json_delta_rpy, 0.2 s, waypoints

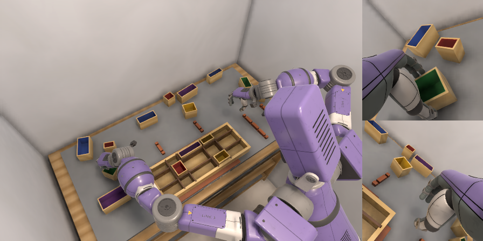R 495 -217 184, 0 0 -100, 100 0 0, 42, tips 12 23 124, 21 79 125, 4 80 125, -10 40 66. L 712 388 74, 0 1 -100, -89 -45 0, 74, tips 15 -2 124, 23 -91 125, 6 -91 125, -10 -40 66. Base. Camera 147 492 1104, 42 -40 -81, -69 -72 0

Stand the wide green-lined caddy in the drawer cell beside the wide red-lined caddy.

{"right": {"position": {"x": 0.0, "y": 0.0, "z": -0.1}, "thumb": {"thumb_x": -0.1, "thumb_y": 0.0, "thumb_z": 0.0}, "index": {"index_x": 0.7, "index_y": -0.1, "index_z": 0.0}, "middle": {"middle_x": 0.0, "middle_y": -0.2, "middle_z": 0.0}, "ring": {"ring_x": 0.0, "ring_y": 0.0, "ring_z": 0.6}}, "left": {"position": {"x": 0.1, "y": 0.1, "z": 0.3}, "grip": 0.58, "thumb": {"thumb_x": 1.0, "thumb_y": -14.0, "thumb_z": 1.0}, "index": {"index_x": -1.0, "index_y": 5.0, "index_z": 1.0}, "middle": {"middle_x": -3.0, "middle_y": 3.0, "middle_z": 2.0}, "ring": {"ring_x": 0.0, "ring_y": 0.7, "ring_z": 0.0}}, "base": {"forward": 0.0, "left": 0.1, "turn_left": 0.0}}
